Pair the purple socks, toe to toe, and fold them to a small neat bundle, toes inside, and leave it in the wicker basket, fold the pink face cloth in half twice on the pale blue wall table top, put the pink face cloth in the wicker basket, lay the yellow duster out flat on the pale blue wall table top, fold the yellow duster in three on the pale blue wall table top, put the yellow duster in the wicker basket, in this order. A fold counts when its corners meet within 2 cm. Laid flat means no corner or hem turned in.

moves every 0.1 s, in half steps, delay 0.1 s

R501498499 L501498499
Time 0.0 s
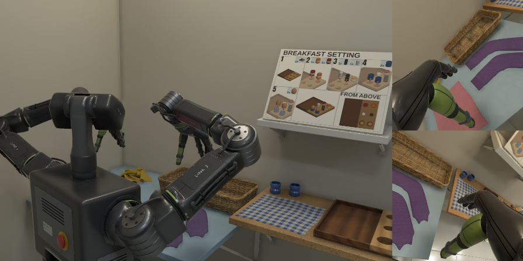C515 R500607557500600500571500571096t515488623i521606624m504606625r487607622l472604602e531574482 L420611602500600500430500428096t515512623i521394624m504394625r487393622l472396602e334590567

R501496499 L501494499
R500486497e499488501 L501486499e500488500
R500474497e500474500 L500474497e499476501
R503462497e500462500 L501462496e499466501
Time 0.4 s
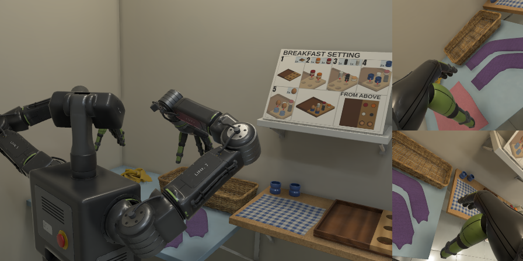C515 R499604557500600500571500571096t515488623i521606624m504606625r487607622l472604602e531571482 L420608602500600500430500428096t515512623i521394624m504394625r487393622l472396602e334587566

R503454497e499458501 L503452497e500458500
R501448499e496454502 L501446499e501452499
R501450499e496454502 L501448499e501454499
R500454497e499458501 L501454499e500460500
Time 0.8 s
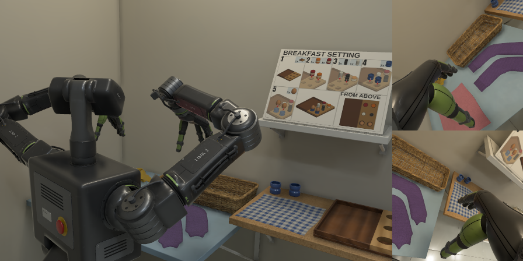C515 R500594557500600500571500571096t515488623i521606624m504606625r487607622l472604602e531564482 L420599602500600500430500428096t515512623i521394624m504394625r487393622l472396602e334579566

R500458497e499460501 L500458497e500462500
R500460497e499460501 L500460497e499464501
R500460497e500460500 L501460496e499462501
R501458496e500460500 L503458497e499460501
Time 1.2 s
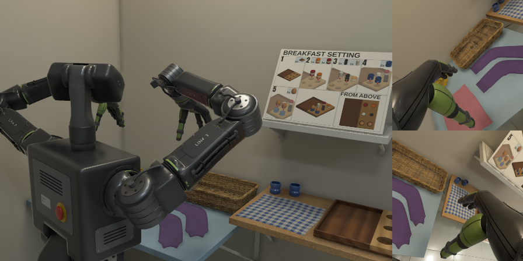C515 R499584557500600500571500571096t515488623i521606624m504606625r487607622l472604602e530552482 L420589602500600500430500428096t515512623i521394624m504394625r487393622l472396602e334568566

R503458497e500460500 L501456499e500460500
R501458499e499460501 L500456497e500462500
R500460497e499460501 L500460497e499464501
R498458496e499458501 L500458497e499462501
